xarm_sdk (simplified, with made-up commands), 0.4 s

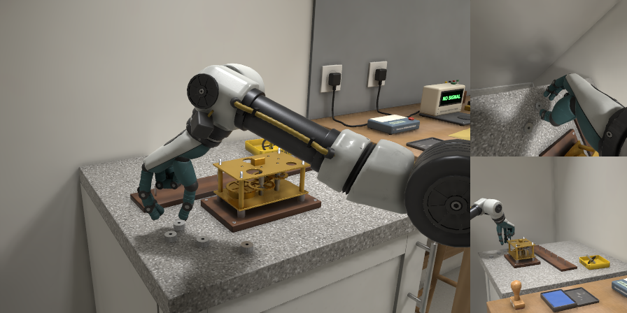R 582 -179 926, -1 0 -100, 96 27 -1, 29, tips 15 25 124, 23 69 126, 6 69 126, -10 41 66, -21 39 59. Base. Camera 200 306 1227, 45 -83 -32, -88 -48 0
arm.set_servo_cartesian([582.2, -179.0, 925.5, -179.5, 0.0, 105.4])
arm.set_gripper_position(256)
arm.move_thumb(15.0, 24.9, 124.2)
arm.move_index(23.4, 69.0, 125.8)
arm.move_middle(5.9, 68.7, 125.6)
arm.move_ring(-10.2, 40.6, 66.1)
arm.move_little(-21.4, 39.0, 59.4)
base.move(0.0, 0.0, 0.0)

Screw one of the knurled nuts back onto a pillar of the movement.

arm.set_servo_cartesian([582.1, -179.3, 911.7, -179.7, 0.0, 105.3])
arm.set_gripper_position(255)
arm.move_thumb(15.2, 25.0, 124.3)
arm.move_index(23.4, 69.2, 125.8)
arm.move_ring(-10.2, 40.7, 65.4)
arm.move_little(-21.1, 39.0, 59.5)
base.move(-0.2, 0.1, 0.0)
